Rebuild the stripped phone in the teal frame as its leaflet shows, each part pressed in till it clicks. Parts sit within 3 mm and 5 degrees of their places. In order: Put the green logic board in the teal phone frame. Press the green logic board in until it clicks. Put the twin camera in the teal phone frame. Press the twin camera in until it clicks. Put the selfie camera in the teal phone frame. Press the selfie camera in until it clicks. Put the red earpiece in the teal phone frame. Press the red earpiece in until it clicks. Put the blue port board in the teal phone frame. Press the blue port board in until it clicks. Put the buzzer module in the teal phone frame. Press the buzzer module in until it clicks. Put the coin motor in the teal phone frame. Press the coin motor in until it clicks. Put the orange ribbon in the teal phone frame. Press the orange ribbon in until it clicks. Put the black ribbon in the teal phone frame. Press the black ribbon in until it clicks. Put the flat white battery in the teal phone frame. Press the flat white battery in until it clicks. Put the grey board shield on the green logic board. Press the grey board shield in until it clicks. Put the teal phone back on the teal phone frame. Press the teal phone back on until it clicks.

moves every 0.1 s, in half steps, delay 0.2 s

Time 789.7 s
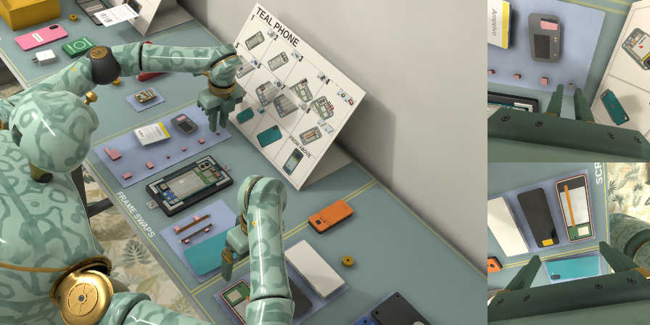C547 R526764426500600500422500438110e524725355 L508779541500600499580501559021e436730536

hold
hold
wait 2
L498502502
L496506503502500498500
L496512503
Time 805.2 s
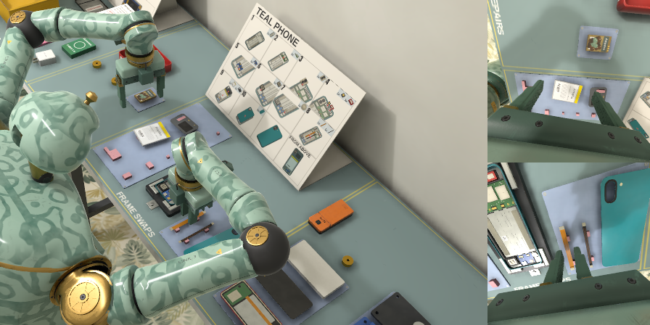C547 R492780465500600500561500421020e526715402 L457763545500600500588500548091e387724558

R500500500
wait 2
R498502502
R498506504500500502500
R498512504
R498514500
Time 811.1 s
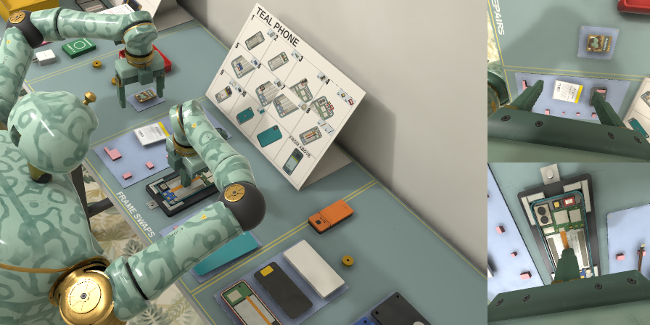C547 R489782493500600500563500422000e517717427 L457763545500600500588500548091e387724558

hold
hold
hold
R498490500
R498478498500500500517
R502470484
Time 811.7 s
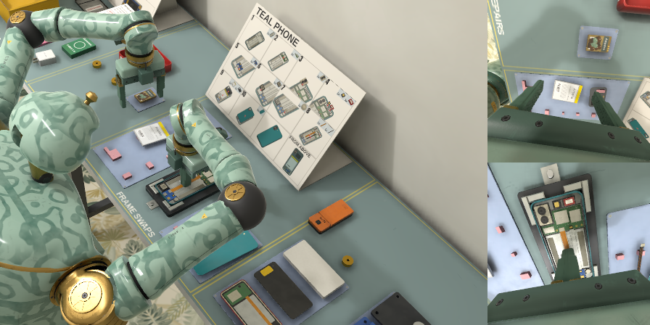C547 R489782493500600499563500422000e517716427 L457763545500600500588500548091e387724558

R506470467
R513476443
R520482422
R522490410
R522496406500500500500
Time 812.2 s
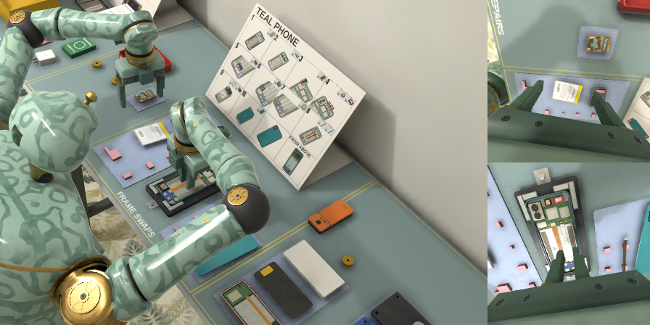C547 R490776487500600499563500422017e519713420 L457763545500600500588500548091e387724558

R522504406
R520512410
R515518429
R510520453
R505520476
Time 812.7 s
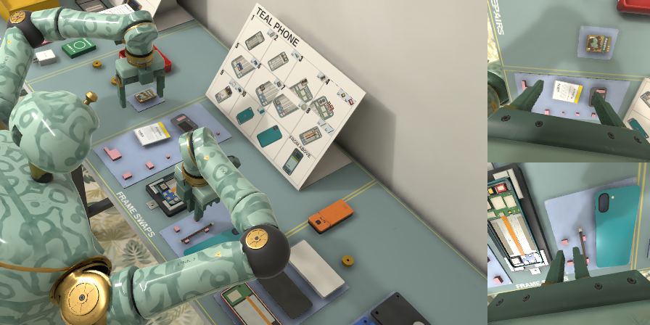C547 R496777461500600500563501422017e527714394 L457763545500600500588500548091e387724558

R501516492
hold
hold
hold
R498506500500502500500
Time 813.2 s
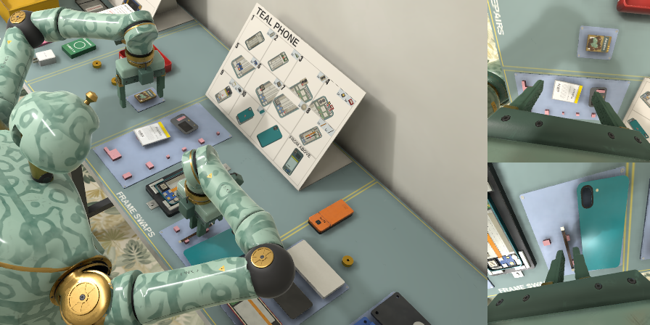C547 R498780457500600500563500422017e528715392 L457763545500600500588500548091e387724558

R498512500
R498516500500502498500
R498514500
R498508500
hold
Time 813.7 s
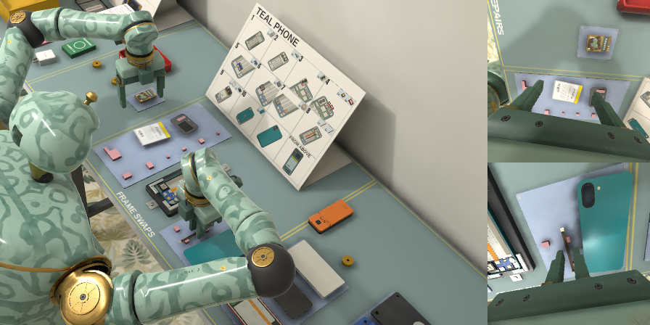C547 R497783457500600500562500421017e528717393 L457763545500600500588500548091e387724558

hold
R498500498500500500490
hold
hold
R500500500500500500497
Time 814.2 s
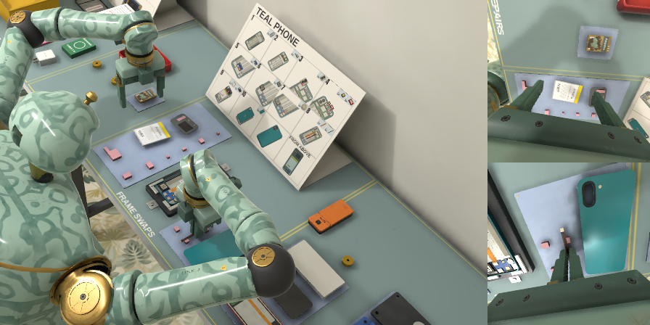C547 R497784457500600500562500421006e528717393 L457763545500600500588500548091e387724558

R500494500
R500482500
R497468508500500500508
R493460525
R489464555
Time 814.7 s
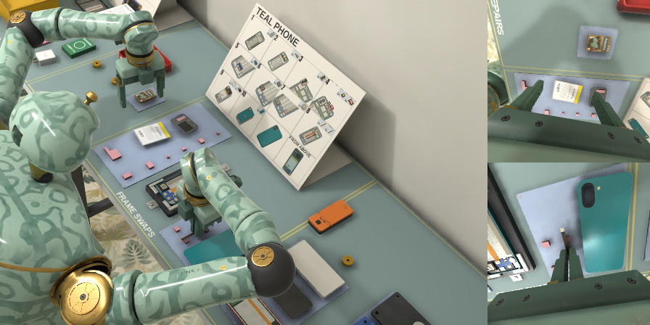C547 R497782457500600500562500421005e528716393 L457763545500600500588500548091e387724558

R485472587
R480486606
R477500612
R481512598
R486520573
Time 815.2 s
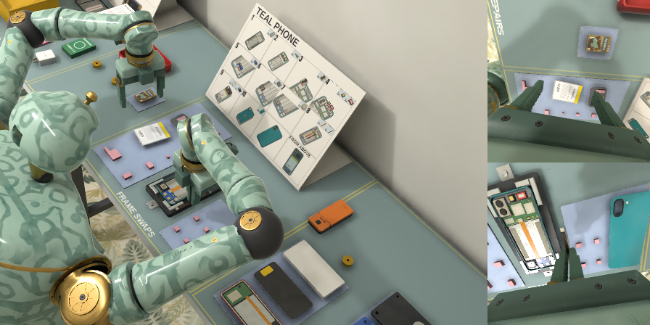C547 R493775480500600498562499421005e522712414 L457763545500600500588500548091e387724558

R493522541504500501500
R498518518
R500512502
hold
hold
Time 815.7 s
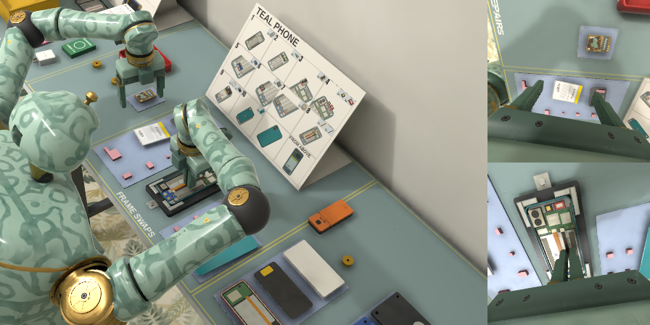C547 R491780490500600500562500421005e519716423 L457763545500600500588500548091e387724558

R500498500
hold
R498500500
R498504500502498498500
R498506500
R498508498502500500500
R498508498500500500510
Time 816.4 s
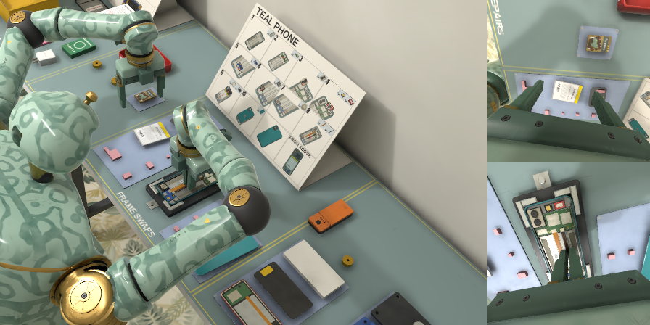C547 R491781490500600501562500422005e519716423 L457763545500600500588500548091e387724558

R500504500500500500507
hold
hold
hold
hold
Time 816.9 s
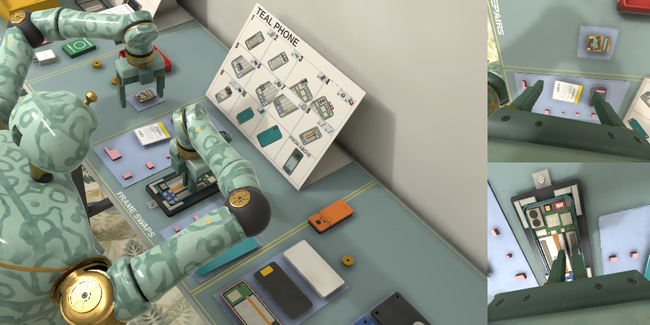C547 R491782490500600501562501422012e519717423 L457763545500600500588500548091e387724558

R498492498
R498484498500500500488
hold
hold
hold
hold
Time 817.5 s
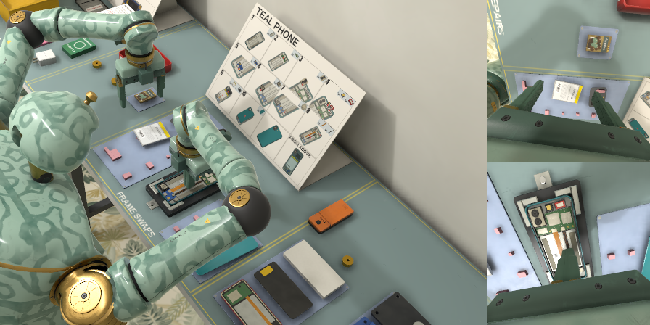C547 R491780490500600501562501422000e519716423 L457763545500600500588500548091e387724558

R498504502
R496510501498500502500
R496514501
R498512500
R500516500
R500524500
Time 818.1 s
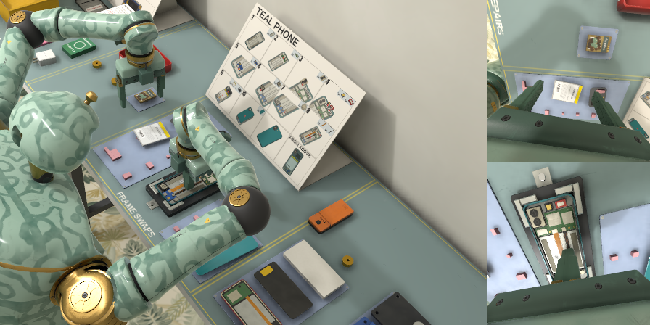C547 R491782491499600500562500422000e519717424 L457763545500600500588500548091e387724558

R500526500498500500500
R500524500
R500514500
R500504500
R500502500
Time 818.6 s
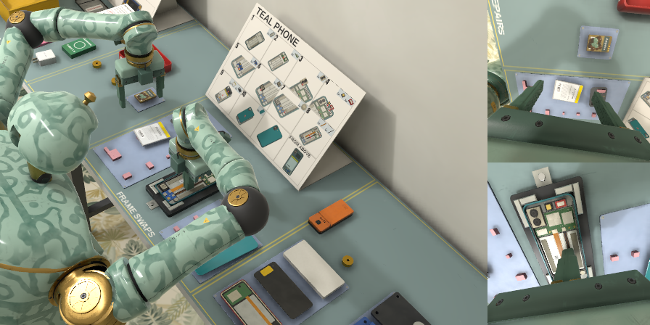C547 R491782491500600500562500422000e519717424 L457763545500600500588500548091e387724558

hold
hold
hold
R500490500
R500480498500500500540 L502506496
R506472485500500500540 L515528480
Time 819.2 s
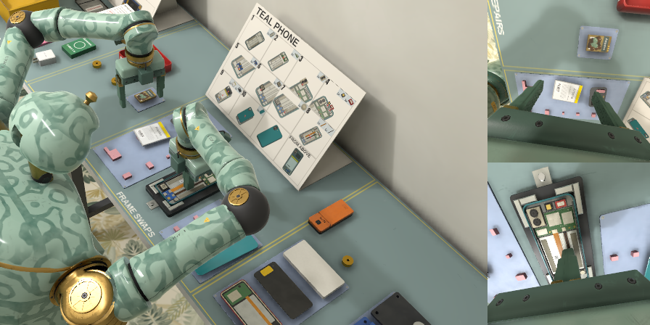C547 R491782491500600499562500422000e518717424 L457763545500600500588500548091e387724558

R514470470500502500540 L527554459
R529474445500502500540 L535570450
R540480425500502500535 L534568452
R546482411500504500500 L522548469500500500500
R546480409500504500500 L508526487
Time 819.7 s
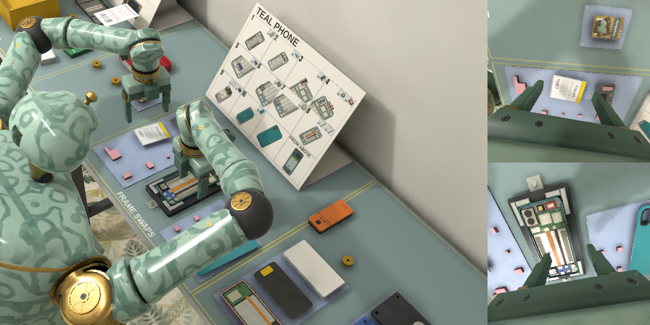C547 R494776485500600500561500421081e521713418 L462773538500600500588500548091e393729558

R546476411500504500500
R546474411
R546472411498504500500
R546472411498504500500
R546472411498504500500
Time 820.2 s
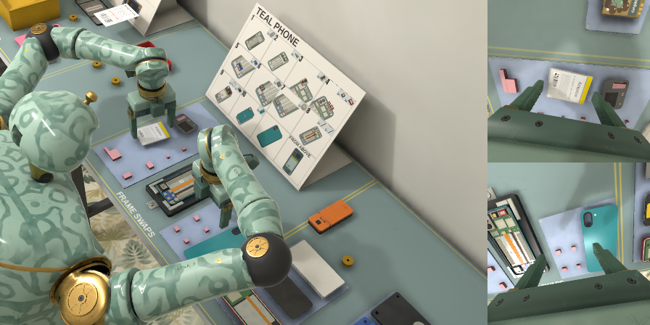C547 R508770460500600501559501419087e526711387 L465780534500600500588500548091e397732558

R545474415
R535480434498502500500
R522486454498502500500
R511492477
hold
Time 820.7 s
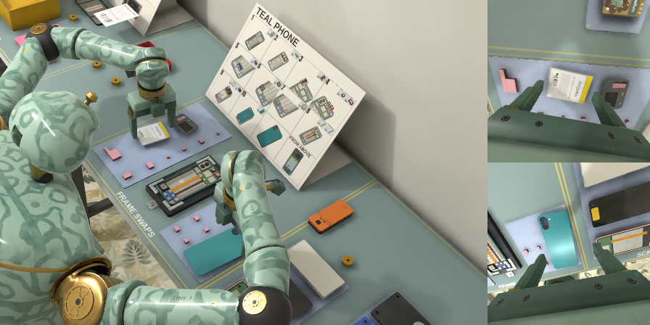C547 R518764441500600501557501418087e525712369 L465780534500600500588500548091e397732558

hold
hold
L498504498
L496510498502500500500
L496514498
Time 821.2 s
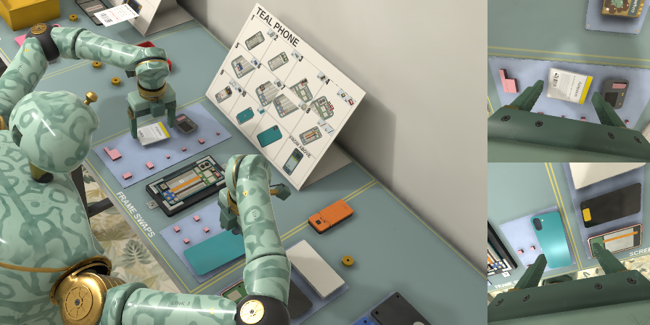C547 R519763439500600500556500417087e524713366 L465780534500600500588500548091e397732558

L498512500
L500508500
hold
hold
L498498498500500500485
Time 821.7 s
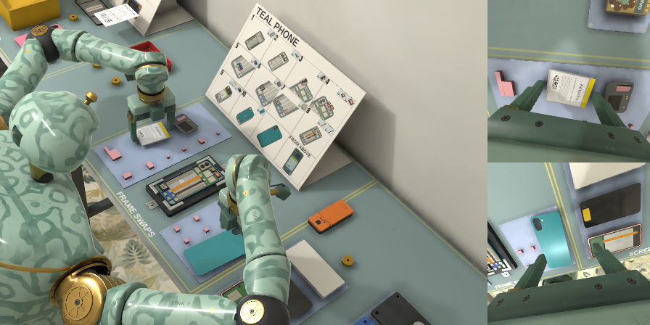C547 R519763439500600500556500417087e524713366 L464783534500600500588500548091e397734558

hold
hold
hold
L500496500500500498496
L500488500
L500476498500500500500
